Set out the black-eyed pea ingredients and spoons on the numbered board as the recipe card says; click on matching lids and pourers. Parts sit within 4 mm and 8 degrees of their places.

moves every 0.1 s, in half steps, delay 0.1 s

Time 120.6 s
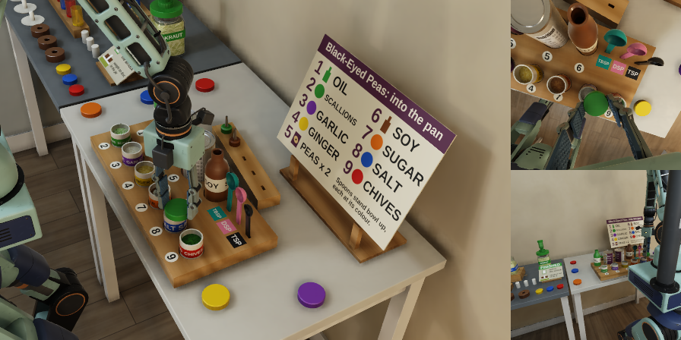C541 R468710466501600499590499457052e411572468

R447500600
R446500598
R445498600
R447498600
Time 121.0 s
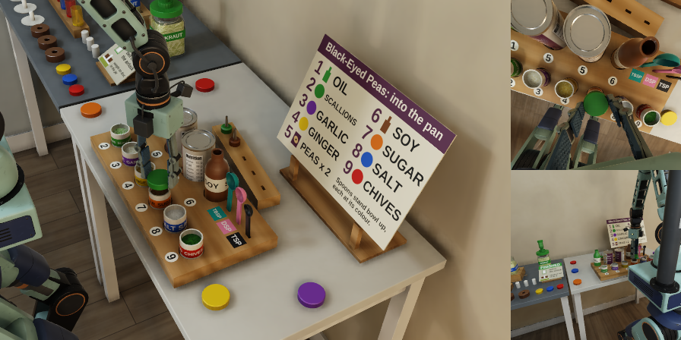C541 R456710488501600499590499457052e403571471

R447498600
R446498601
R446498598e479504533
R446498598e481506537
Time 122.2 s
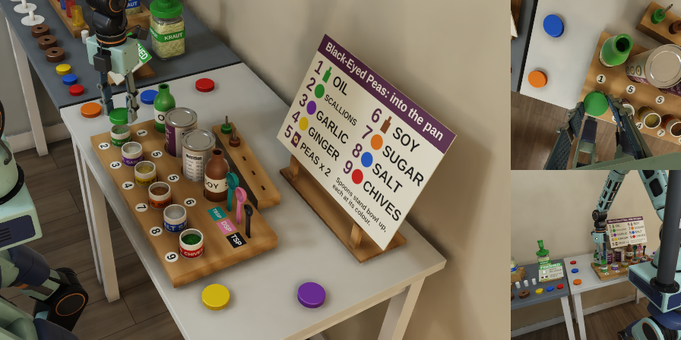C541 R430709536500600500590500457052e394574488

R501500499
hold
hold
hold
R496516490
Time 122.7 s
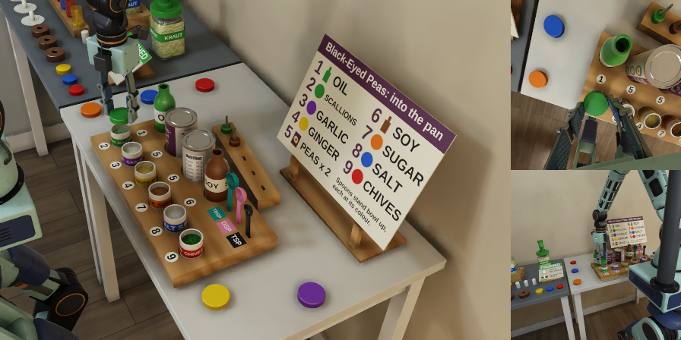C541 R430709536500600500590500457052e394574488

R493530482
R496528487
R499518496
R499514499
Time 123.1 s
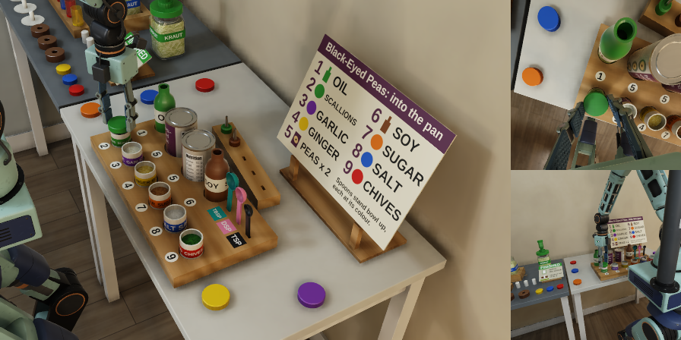C541 R429714533500600500590500457052e395575490

R500514500
R500512500
R500510500
R500506500
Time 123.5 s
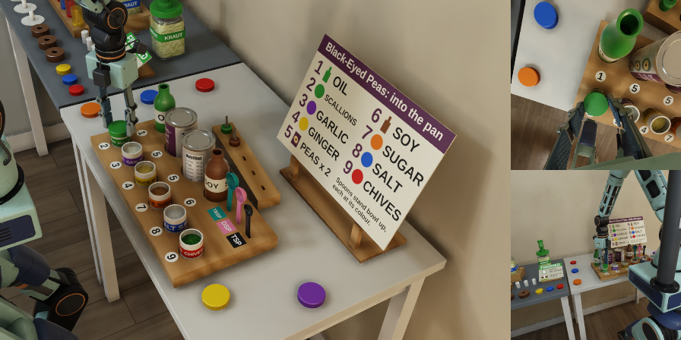C541 R429717533500600500590500457052e396576492

R500504500
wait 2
R500510500
R500518500
R500524500
R500528500
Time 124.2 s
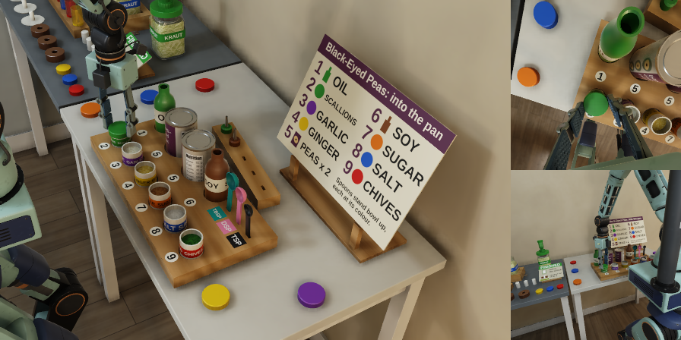C541 R430717533500600500590500457052e396577493

hold
hold
hold
R500518500
R500508500
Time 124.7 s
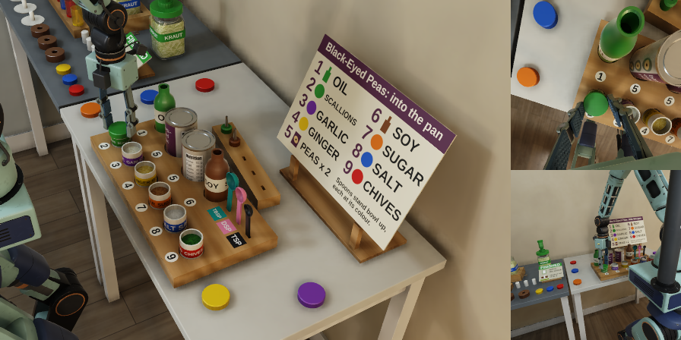C541 R430717533500600500590500457052e396577493

R500496500
R500488500
R500486500
hold
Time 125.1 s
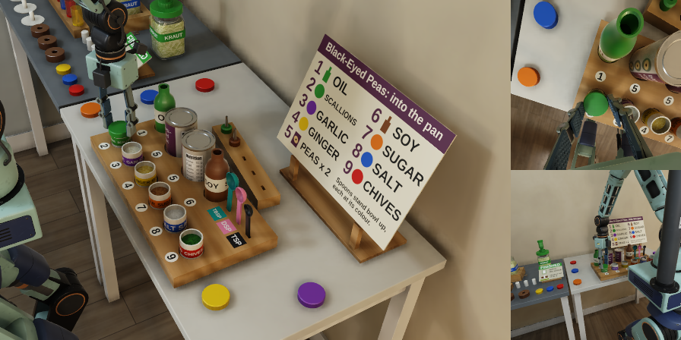C541 R430716533500600500590500457052e396576491

hold
hold
hold
R500506500
R500512500
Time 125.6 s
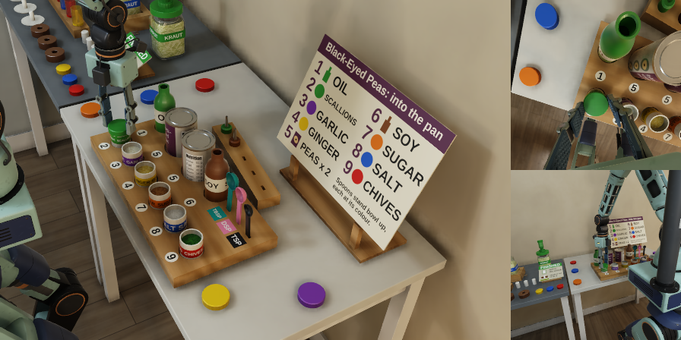C541 R429716533500600500590500457052e396576491

R500510500
R500504500500500500516
hold
hold
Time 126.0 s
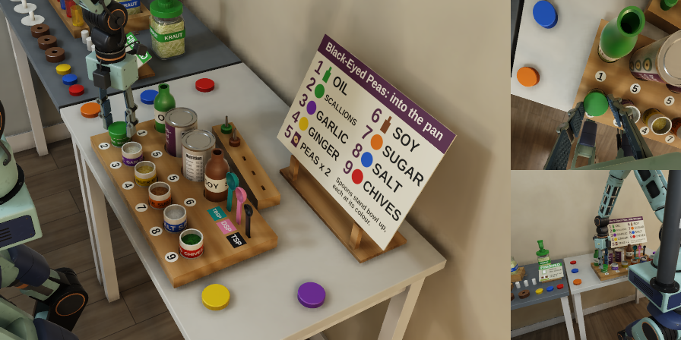C541 R429717533500600500590500457059e396576492

hold
hold
hold
R503482494
R505466486
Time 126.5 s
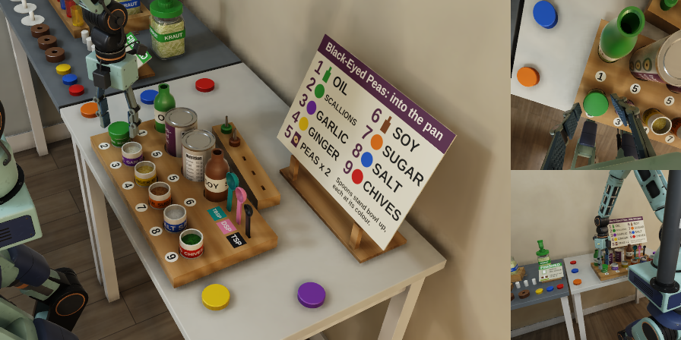C541 R430717533500600500590500457068e396576491

R512466464
R523478442
R534488416
R543496402
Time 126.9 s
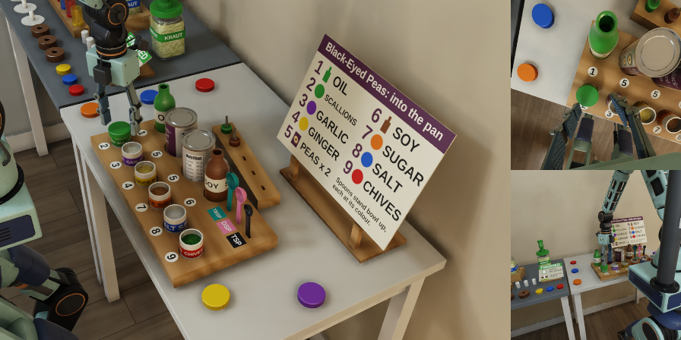C541 R433711524500600500590500457068e396572481

R548502399
R551502405
R554502405
R558502403
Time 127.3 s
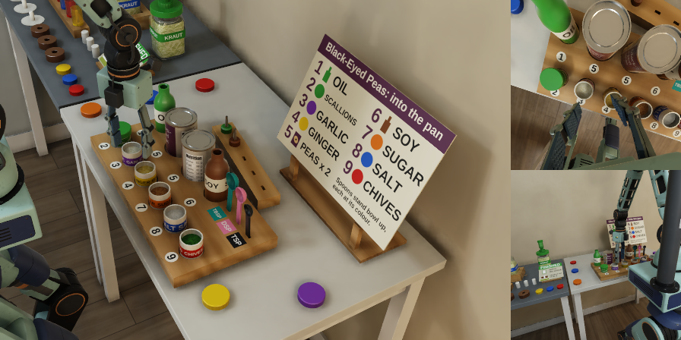C541 R444710502499600501590501457068e399570473

R563502405
R564502412
R570502412
R571502416e541512501
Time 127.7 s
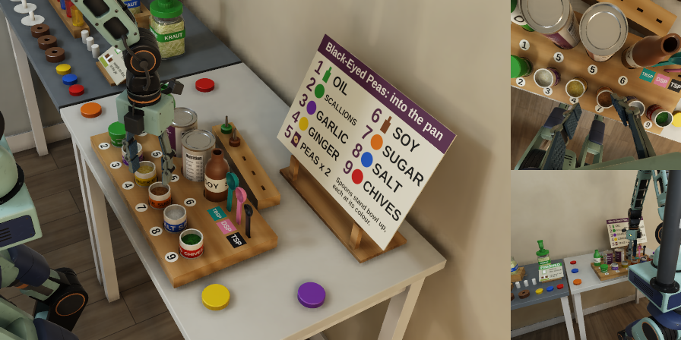C541 R457711482499600501590501457068e407571469

R577502416e548516502
R581502420e554520499
R581502426
R584502428
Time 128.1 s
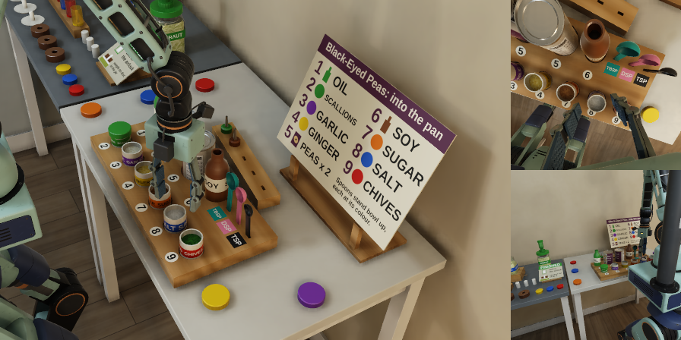C541 R474711464499600501590501457068e419575469

R588502430
R590502434
R591506438
R593512442
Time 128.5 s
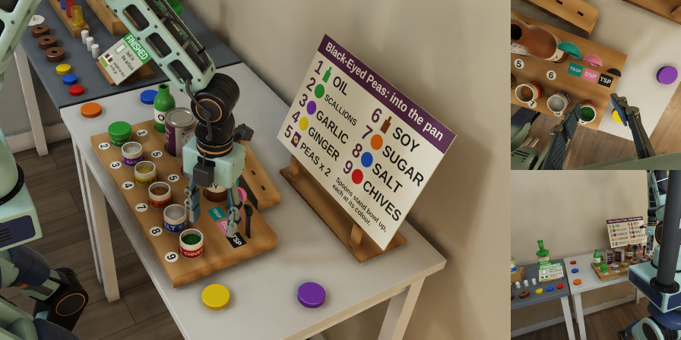C541 R493712449499600500590501457068e434583465

R594520447
R594526449
R596530454
R596530459e566572481
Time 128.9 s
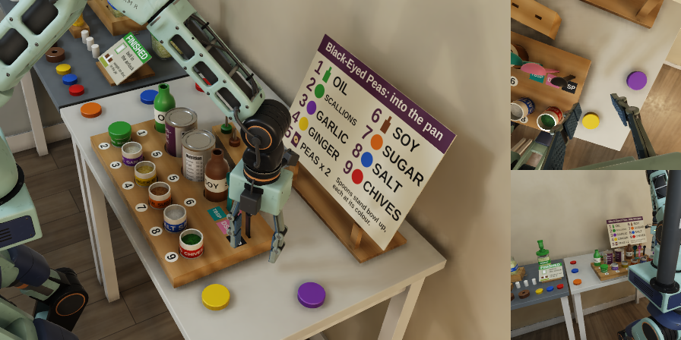C541 R514716437499600500590501457068e450596460

R594530461
R584526468
R565518477
R544512487
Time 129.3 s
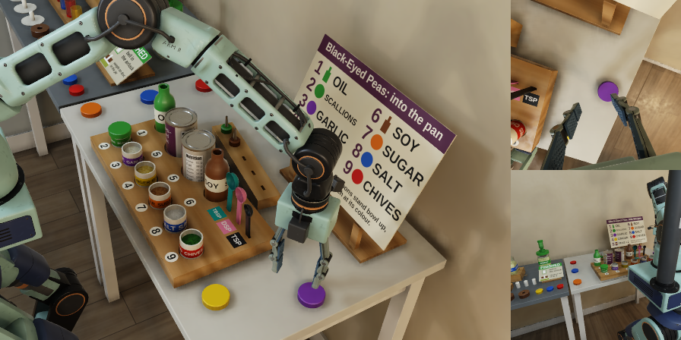C541 R533722429499600500590501457068e462612454

R520506494
hold
hold
hold
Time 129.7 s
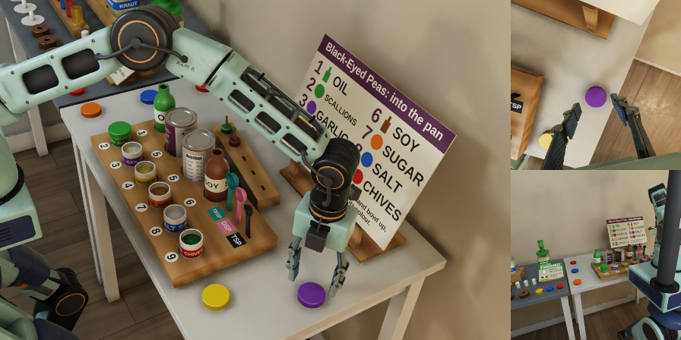C541 R537724428499600500590501457068e463615454

hold
R504522501
R506544503
R504546501
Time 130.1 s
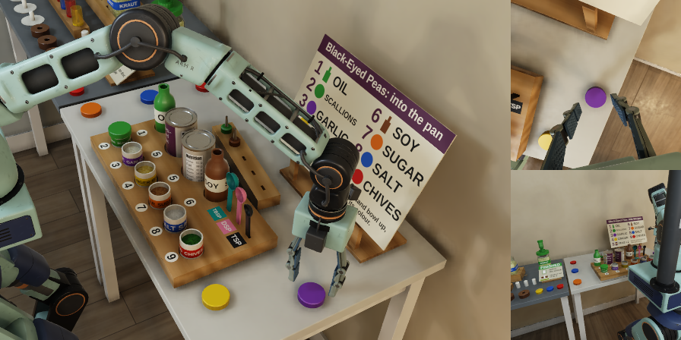C541 R538728428499600500590501457068e464617453

R501530501499500499472
R499518501
R499510501
hold
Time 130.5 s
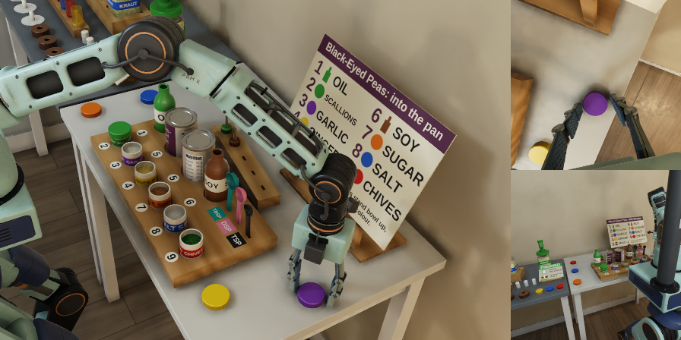C541 R538733429500600499590500457054e465620454

hold
hold
hold
R497482500
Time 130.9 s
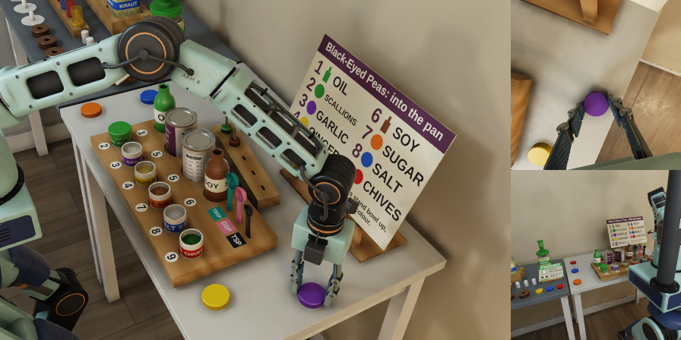C541 R538733429500600499590500457052e465619454

R489464503
R466452509
R442454516
R421458524501498501500e449422526
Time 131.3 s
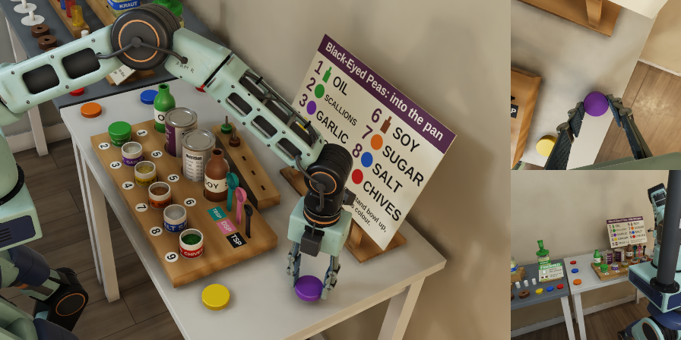C541 R533725430501600499590499457052e459608456

R407462529e441422529
R401466535500498503500
R403468539500498503500
R404466544500498503500
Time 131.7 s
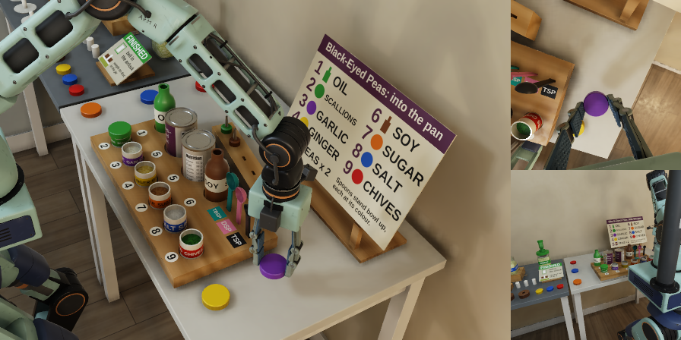C541 R510716438501600500591499458052e445591462

R407468546500498503500
R409476551500498503500
R412482556500498503500
R413490560
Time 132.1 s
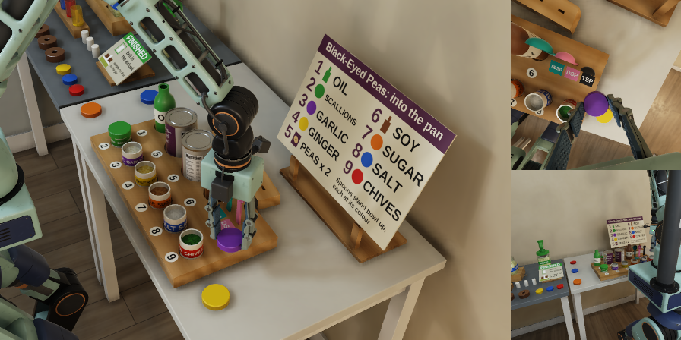C541 R490711449501600500591499460052e428579465

R414496565500498503500
R417498570501496501500
R420498576e439476513
R426498579
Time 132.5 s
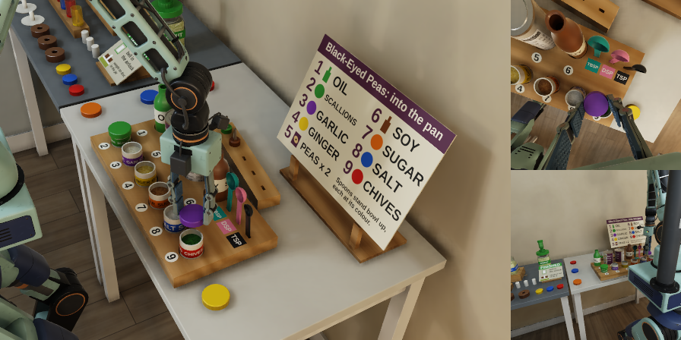C541 R474710462501600500592499461052e414573467

R430498580500498503500
R432498584
R436498588501498501500
R440498593
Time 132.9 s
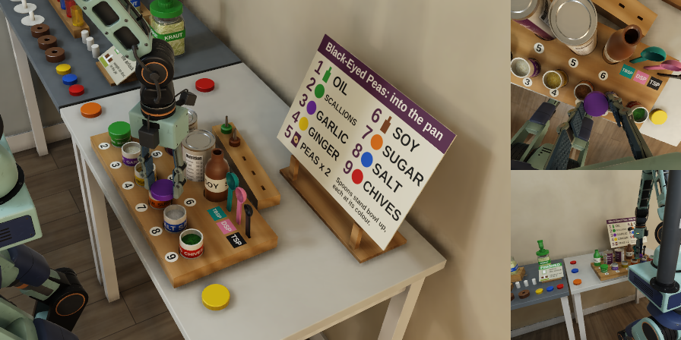C541 R457709482500600500593500462052e404570469

R446498595500498500500
R449498595501498501500
R453498597501498501500
R460498592501498501500
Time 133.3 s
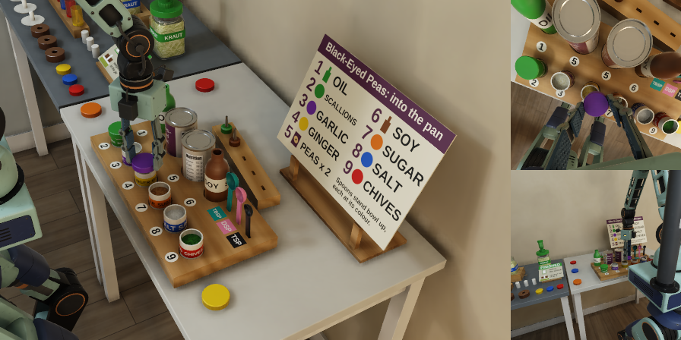C541 R446709503500600499593499464052e399570474

R466498587
R477498564
R485498541
R495500520
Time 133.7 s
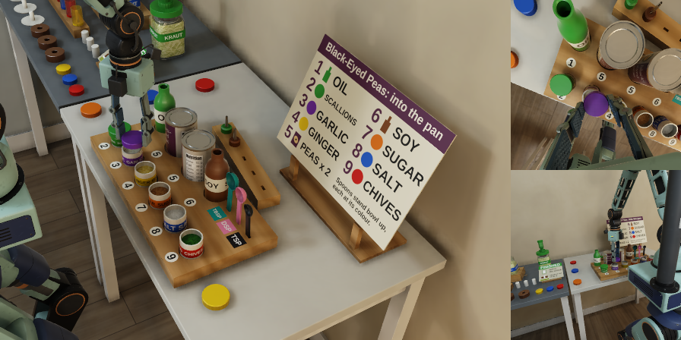C541 R440709516500600499593500464052e398571479

R499500507
hold
hold
hold
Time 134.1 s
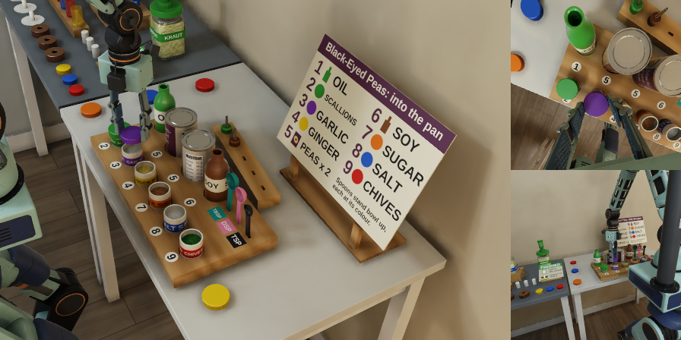C541 R440709518500600500593500464052e398572479

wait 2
R497516492
R494530486e503506517
R496530490
R497520497
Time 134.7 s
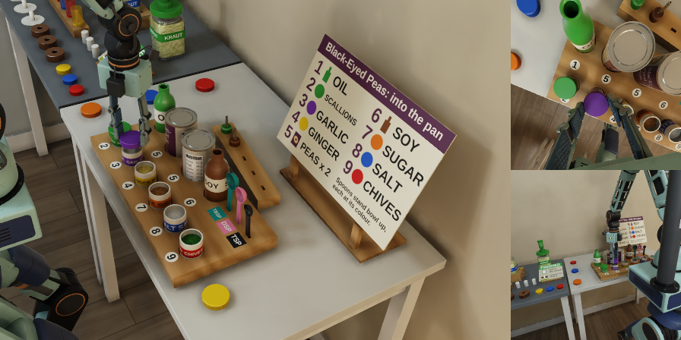C541 R439713516500600500593500464052e399573482

R499516499
R500514500
R500512500
R500510500
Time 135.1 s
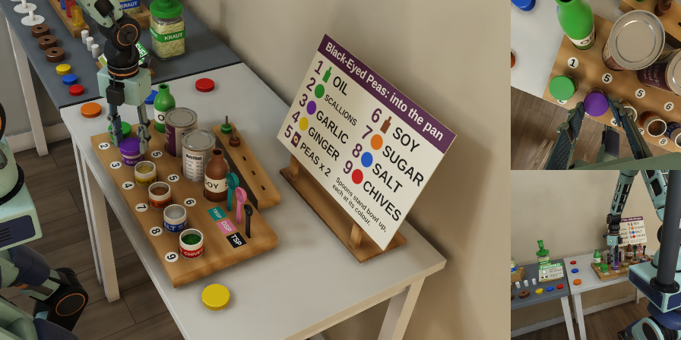C541 R439716516500600500593500464052e400574484

R500506500
R500504500
hold
hold
R500512500
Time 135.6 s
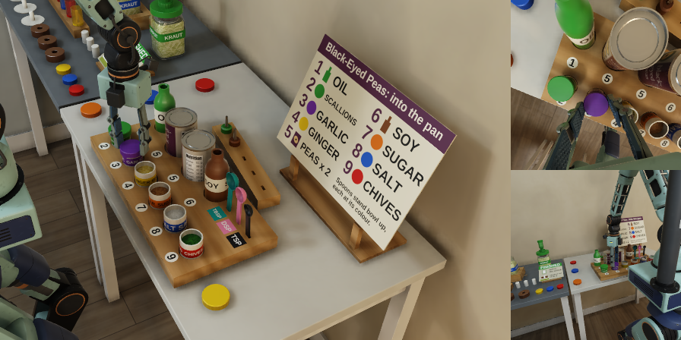C541 R439717516500600500593500464052e401574485

R500518500
R500522500500498500500
R500528500
hold
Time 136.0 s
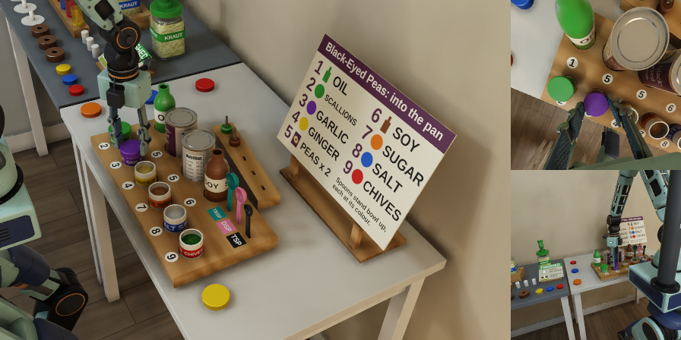C541 R439717516500600500594500465052e401574486

R500530500
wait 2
R500518500
R500508500
R500498500
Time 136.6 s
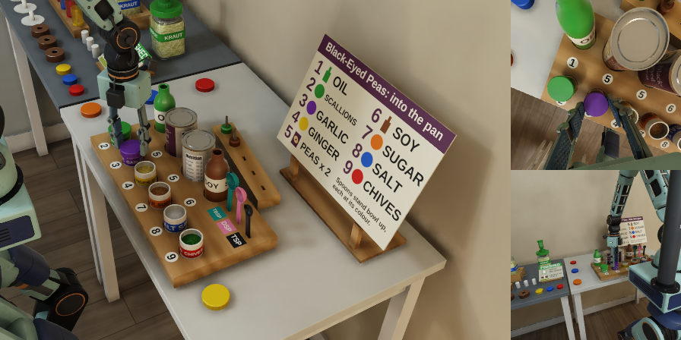C541 R439717516500600500594500465052e401574485

R500488500
R500486500
hold
hold
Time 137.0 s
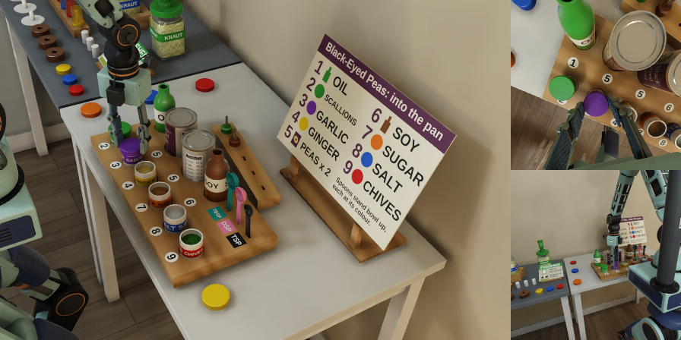C541 R439716516500600500594500465052e400573483

hold
hold
R500506500
R500512500
R500510500
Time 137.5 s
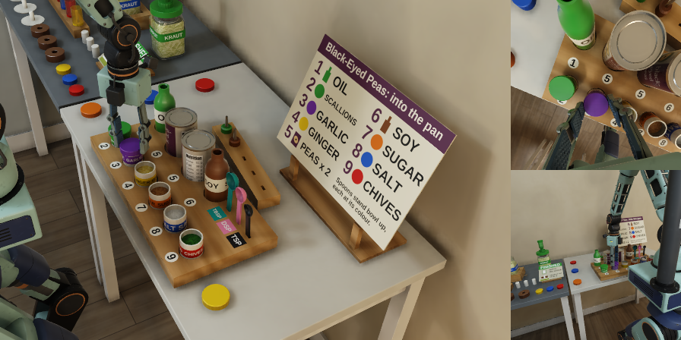C541 R439717516500600500594500465052e401574484

R500506500500500500516
hold
hold
hold
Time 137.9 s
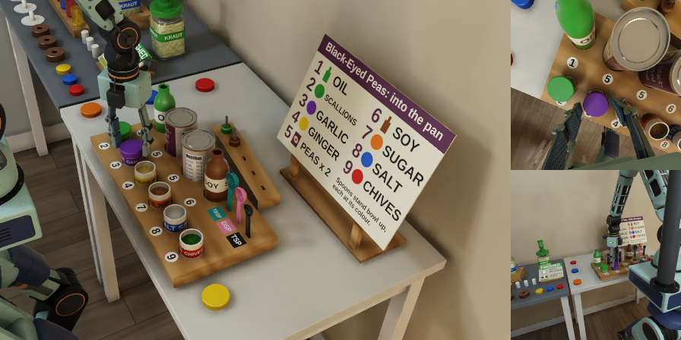C541 R439718516500600500594500465068e401574485

hold
hold
R503480494
R507464487
R518464467500498500500
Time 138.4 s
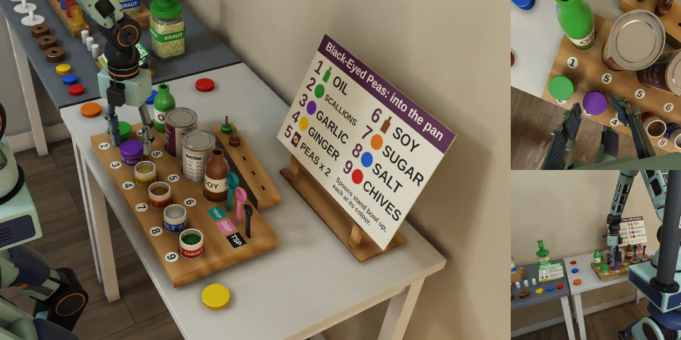C541 R440713515500600500594500465068e399572481

R532476444500496500500
R544490423500494500500
R554498407500492500500
R555502403500492500500
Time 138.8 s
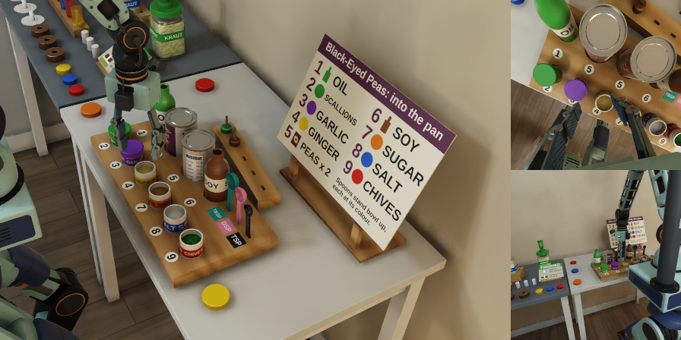C541 R450710497500600501595501470068e401570473

R555502403499492499500
R555502403499492499500
R557502402497492500500
R555502403497492500500
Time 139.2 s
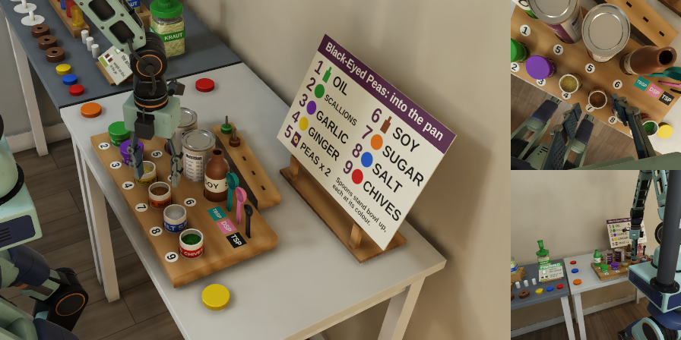C541 R461711478500600501597501475068e407571468

R557502402499492499500
R557502402499492499500e539512488
R555502400499492499500
R554502405499492499500
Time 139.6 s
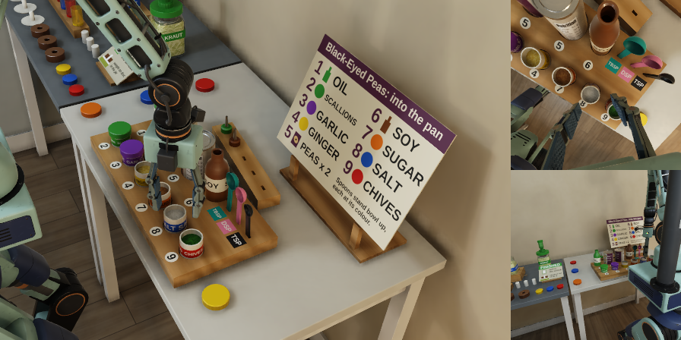C541 R473711456500600501598501481068e417574464

R555502403499492499500
R555510403499492499500
R554518407499492499500
R547538420499494499500
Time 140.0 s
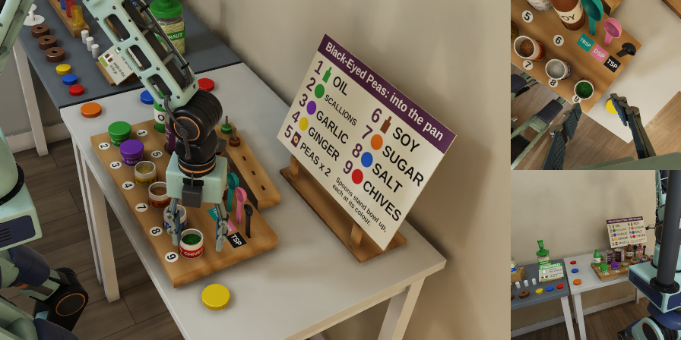C541 R485713436499600501599501487068e429579457

R539552434499494499500
R526550456
R515536473
R506516491
